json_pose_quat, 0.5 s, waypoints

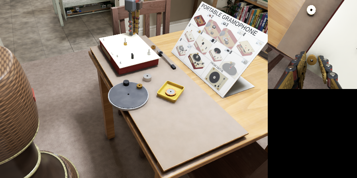R 767 271 109, 0 0 -100, -80 -60 0, 30. Base. Camera 294 -766 658, 32 69 -65, 91 -42 0
{"arm": {"position": [0.767, 0.271, 0.109], "rotation": [0.001, -0.895, 0.446, 0.001], "gripper": 0.030}, "base": [0.000, 0.000, 0.000]}

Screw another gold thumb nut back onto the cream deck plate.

{"arm": {"position": [0.768, 0.269, 0.136], "rotation": [0.003, -0.909, 0.418, 0.000], "gripper": 0.037}}
